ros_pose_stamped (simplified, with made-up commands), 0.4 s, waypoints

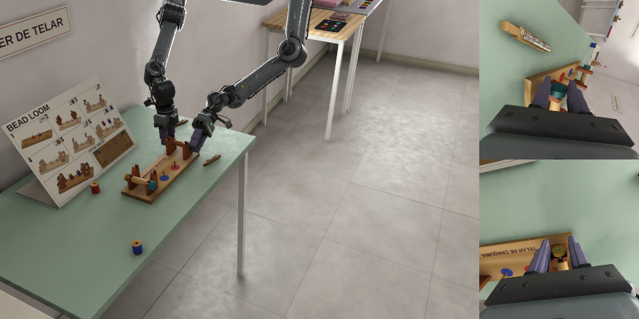R 602 -52 59, 0 0 -100, -100 -3 0, 36. L 597 64 58, 86 2 -50, 50 0 86, 33. Base. Camera 1778 798 952, -75 -35 -57, -43 90 1
right_pose: {position: {x: 0.6016, y: -0.0516, z: 0.0595}, orientation: {x: 0.717, y: -0.697, z: 0.000, w: 0.001}}
right_gripper: {position: 0.0362}
left_pose: {position: {x: 0.5972, y: 0.0641, z: 0.0579}, orientation: {x: 0.608, y: 0.618, z: 0.359, w: 0.346}}
left_gripper: {position: 0.0333}
base: {forward: 0.0000, left: 0.0000, turn_left: 0.000}

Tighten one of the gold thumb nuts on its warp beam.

right_pose: {position: {x: 0.6041, y: -0.0530, z: 0.0594}, orientation: {x: 0.712, y: -0.698, z: 0.055, w: -0.051}}
left_pose: {position: {x: 0.5988, y: 0.0644, z: 0.0582}, orientation: {x: 0.641, y: 0.651, z: 0.293, w: 0.282}}
left_gripper: {position: 0.0414}
base: {forward: -0.0001, left: 0.0001, turn_left: 0.000}
